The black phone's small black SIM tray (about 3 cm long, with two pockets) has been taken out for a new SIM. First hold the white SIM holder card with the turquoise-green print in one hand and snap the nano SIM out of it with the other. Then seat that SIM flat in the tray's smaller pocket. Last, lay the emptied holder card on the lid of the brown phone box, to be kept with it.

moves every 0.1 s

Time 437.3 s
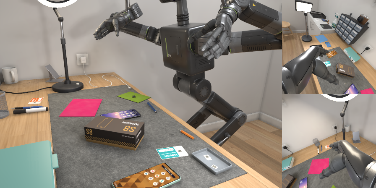C519 R454518523482563424403502524096t515488623i521606624m504606625r487607622l472604602e455505622 L541519417422563496485488598096t515512623i521394624m504394625r487393622l472396602e646515459

R499499501 L499499501
R500496501 L500496501e502494503
R501490502e501498498 L501489502e504482506
R502481502499500501500e502494498 L502481502499500501500e506470507
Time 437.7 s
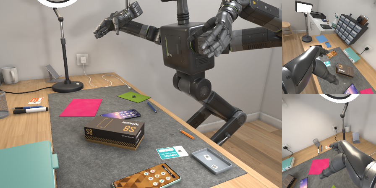C519 R454515523482563424403502524096t515488623i521606624m504606625r487607622l472604602e455504622 L541516417422563496485488598096t515512623i521394624m504394625r487393622l472396602e647512460

R501474502e504488499 L502474502e506463505
R501470502e506482500 L501470502e504461502
R500473501e505482500 L500472501e502465499
R499476500e505482500 L498475501e502468498
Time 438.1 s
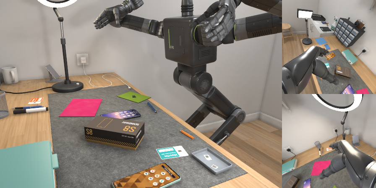C519 R455503524482562424403501524096t515488623i521606624m504606625r487607622l472604602e457498622 L542505417422562496485488598096t515512623i521394624m504394625r487393622l472396602e649497461

R498479500e505483501 L498478500e502471497
R498478501e505482501 L498478500e502470497
R498478501e505481501 L498477501e501469497
R498478501e505481501 L498476501e501468498
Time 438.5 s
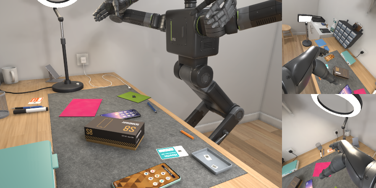C519 R455495524482562424403501524096t515488623i521606624m504606625r487607622l472604602e459490622 L541497417422562496485488598096t515512623i521394624m504394625r487393622l472396602e650484460

R497482501500500499500e504484501 L498480500500500499500e501470498
R497488500e503489501 L498487500e501473499
Re501497499 L497494500e500483500
hold
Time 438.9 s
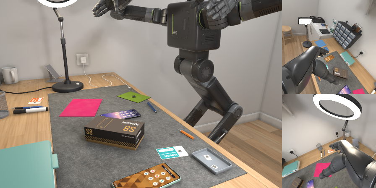C519 R454490523482562424403502524096t515488623i521606624m504606625r487607622l472604602e460486623 L541492417422563496485488598096t515512623i521394624m504394625r487393622l472396602e650473460

R498501501
R498498501500500500500 L499498501500500500500
R499498501
hold
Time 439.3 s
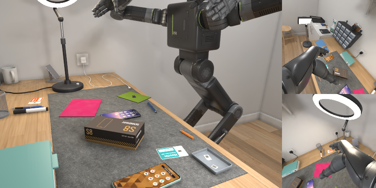C519 R454490523482562424403502524096t515488623i521606624m504606625r487607622l472604602e460486623 L541492417422563496485488598096t515512623i521394624m504394625r487393622l472396602e650474460

Lt505497501i500497499m500499500
Lt534476501i501487494m500492499r500497499
Lt556446489i503478488m500478494r499488496l498496497
Lt551421468i505469477m500466486r497476488l494493495
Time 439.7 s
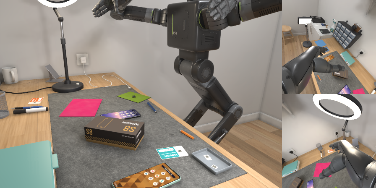C519 R454490523482562424403502524096t515488623i521606624m504606625r487607622l472604602e460486622 L541492417422563496485488598083t565475619i523377616m504377622r487384619l471394602e650474460

Lt513415454i504477481m500466481r496473484l491487489
Lt483437463m501481487l491485486
Lm501491492r498490491l494489490
Lt489492497i499500499m500498498r499496496l497495494
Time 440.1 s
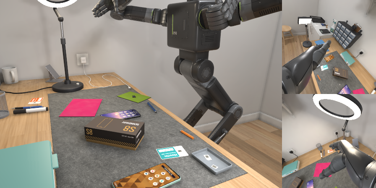C519 R454490523482562424403502524096t515488623i521606624m504606625r487607622l472604602e460486622 L541492417422563496485488598028t560398575i526362604m505350605r483360603l462381590e650474460

Lt496506506i494520515m499522514r500507505
Lt494521512i491552524m499570518r502546519l501519512
Lt484533511i493575517m501597484r505587499l510561511
Lt473542501i498563503m503575457r506583461l515576482
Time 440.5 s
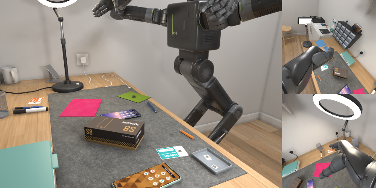C519 R454490523482562424403502524096t515488623i521606624m504606625r487607622l472604602e460486622 L541492417422563496485488598000t546424589i516430629m505441608r486434613l468427604e650474460

Lt473536493m502532459r505546447l512553459
Lt481523494l508517463
Lt491510497i500503499m500502493l503501484
Lt496503498m500500495l501500495
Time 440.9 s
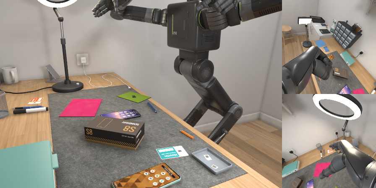C519 R454490523482562424403502524096t515488623i521606624m504606625r487607622l472604602e460486622 L541492417422563496485488598000t523454582i517451625m506457577r490459567l477461561e650474460

L493501498498502498500t498502498i500501500r500500499
L481505494493505494500
L472509490489508490500
L468511489487509489500
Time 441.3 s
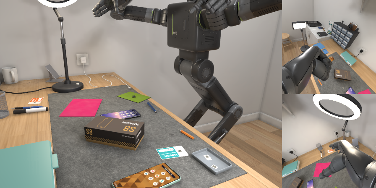C519 R454490523482562424403502524096t515488623i521606624m504606625r487607622l472604602e460486622 L534495414428570495493499600000t521455580i517452625m506456574r490459566l478461560e645473453

L468513489487510489500
L467515490487510490500
L466519490487510490500
L466523489487509491500
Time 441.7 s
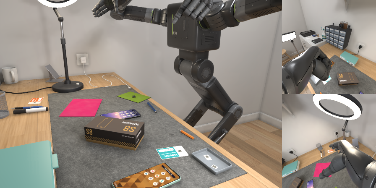C519 R454490523482562424403502524096t515488623i521606624m504606625r487607622l472604602e460486622 L520502409439578491508518598000t521456580i517452625m506456574r490459566l478461560e632476441

L467528489487509491500
L467535489487509491500
L470541489488507492500
L475546488488506492500
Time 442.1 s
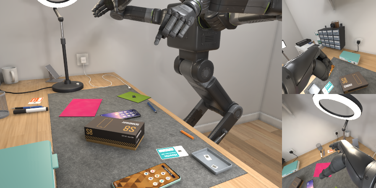C519 R454490523482562424403502524096t515488623i521606624m504606625r487607622l472604602e460486623 L508518403447583484523532592000t521456580i517452625m506456574r490459566l478461560e619489430

L482548488489504492500
L489550489490503492500
L497551490491501492500
L504551490492498492500
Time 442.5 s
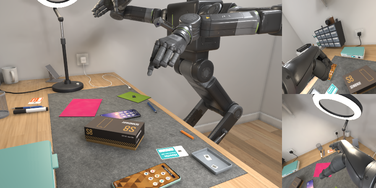C519 R454490523482562424403502524096t515488623i521606624m504606625r487607622l472604602e460486623 L505539398457586474530541586000t521456580i517452625m506456574r490459566l478461560e612500427

L511550490493497492500
L516548491493497491500
L521547492494496491500
L525545493494495490500
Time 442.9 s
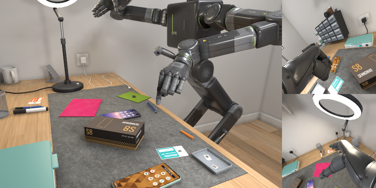C519 R454490523482562424403502524096t515488623i521606624m504606625r487607622l472604602e460486623 L511557394467588465531545584000t521456580i517452625m506456574r490459566l478461560e611505427

L528545494495495490500
L529544494495495490500
L524533496496495492500
L512516499
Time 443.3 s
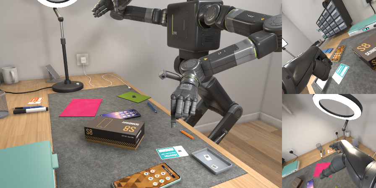C519 R454490523482562424403502524096t515488623i521606624m504606625r487607622l472604602e460486623 L523576391483589457531546583000t521456580i517452625m506456574r490459566l478461560e611510428

hold
hold
L500498501
L499501500499500500500
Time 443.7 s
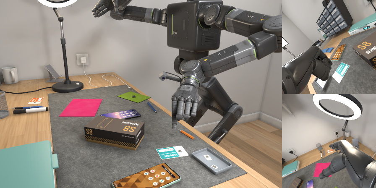C519 R454490523482562424403502524096t515488623i521606624m504606625r487607622l472604602e460486623 L523576391483588457531547583000t521456580i517452625m506456574r490459566l478461560e611510428

L496513496496501501500
L492526492493502502500
L491534490492503503500
L492533491492503503500e488529505
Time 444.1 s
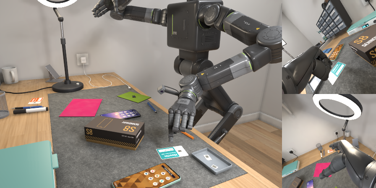C519 R454490523482562424403502524096t515488623i521606624m504606625r487607622l472604602e460486622 L520587387479584450532555577000t521456580i517452625m506456574r490459566l478461560e608520429

L494525495
L497516498
L500509500
L501506501
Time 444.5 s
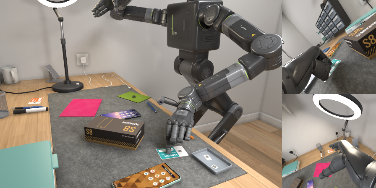C519 R454490523482562424403502524096t515488623i521606624m504606625r487607622l472604602e460486623 L519593385478582447532557575000t521456580i517452625m506456574r490459566l478461560e605526430

L500503501
hold
hold
hold
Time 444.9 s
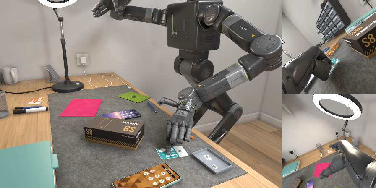C519 R454490523482562424403502524096t515488623i521606624m504606625r487607622l472604602e460486622 L519594385477582447532557575000t521456580i517451625m506456574r490459566l478461560e605527431

L505501503i500501500
L511500506i500502500
L519500509
L525500511
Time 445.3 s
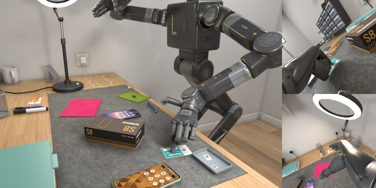C519 R454490523482562424403502524096t515488623i521606624m504606625r487607622l472604602e460486622 L524594388477582447532557575000t521456580i517451625m506456574r490459566l478461560e607524430

L529500512i501503499
L529500513i501505499
L528500514
L529500514i500504499
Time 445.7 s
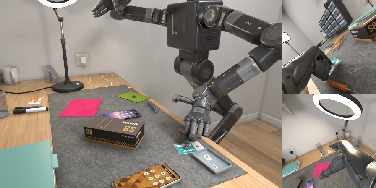C519 R454490523482562424403502524096t515488623i521606624m504606625r487607622l472604602e460486622 L536594393477582447532558575000t521456580i518453624m506456574r490459566l478461560e612517430

L529501513i500502499
L528501513
L528501513
L527501513i500501500
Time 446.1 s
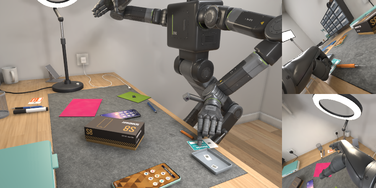C519 R454490523482562424403502524096t515488623i521606624m504606625r487607622l472604602e460486622 L547594397477582447532558575000t521456580i517452624m506456574r490459566l478461560e615510429

L523500511
L518500508
L510500505i501504499
Li501504499
